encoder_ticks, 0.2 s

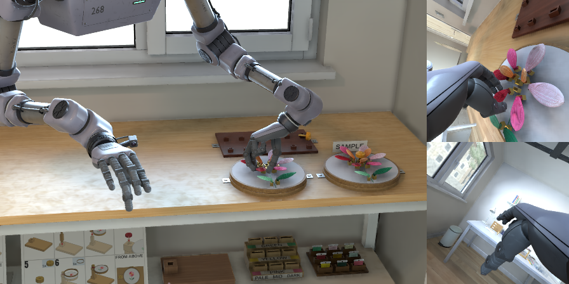R joints -32 2 134 137 29 -134, 406 -236 252, 67 -20 -71, 67 -25 70, 96, tips 15 -12 123, 26 105 124, 5 106 125, -16 106 122, -40 102 103. L joints -14 34 95 67 -106 -160, 226 371 51, 16 -35 -92, 92 38 1, 27, tips 15 -24 124, 22 -66 125, 5 -67 125, -12 -43 56, -28 -40 51. Torso joints 652. Base. Camera 1383 -1029 930, -63 66 -41, 72 70 2
1685,2075,3572,3609,2373,524,96,15,-12,123,26,105,124,5,106,125,-16,106,122,-40,102,103,1887,2430,3133,2805,845,223,27,15,-24,124,22,-66,125,5,-67,125,-12,-43,56,-28,-40,51,652,0,0,2048

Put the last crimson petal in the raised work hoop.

1685,2075,3571,3609,2372,524,96,15,-12,123,26,105,124,5,106,125,-16,106,122,-40,102,103,1884,2435,3140,2811,845,229,28,15,-24,124,22,-67,125,5,-68,125,-12,-42,56,-27,-40,51,652,0,0,2048
